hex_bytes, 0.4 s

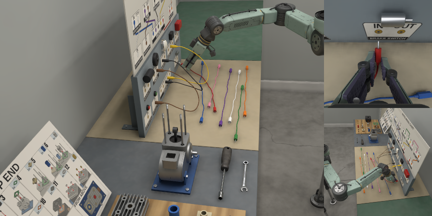R 64 772 1684, -54 83 13, 23 0 97, 11. Base. Camera 812, -4 52 86, 100 8 0

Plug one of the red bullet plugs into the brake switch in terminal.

8BB7FC867800800800FFF800800800
